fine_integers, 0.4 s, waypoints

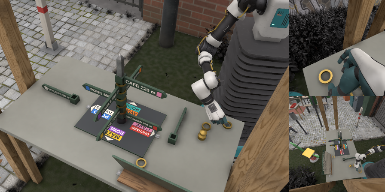R 442 -225 59, -20 53 -83, 94 35 0, 40, tips 15 9 118, 15 84 117, 6 43 75, -10 40 66, -21 39 60. Base. Camera 1387 -584 1187, -68 -4 -73, -11 99 4
44195,-22463,5897,-14880,-21490,-4581,3990,1522,864,11760,1545,8377,11731,594,4330,7458,-976,4005,6621,-2139,3920,5951,0,0,0

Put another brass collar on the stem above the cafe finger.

44022,-21959,4990,-14881,-21489,-4586,3818,1426,1006,11468,1528,8315,11475,593,4329,7402,-978,4005,6628,-2119,3921,5959,-2,-5,-5
